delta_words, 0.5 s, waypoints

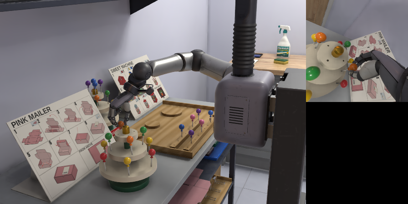R -133 471 1159, 2 100 -5, -93 0 -36, 18, tips 13 25 104, 20 56 105, 5 55 105, -8 36 46. Base. Camera 676, -1 32 95, 100 3 0

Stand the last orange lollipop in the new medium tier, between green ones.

R down 11 tipaway 0 close 14t500518494i499490497m499490496r500500500 B500500500
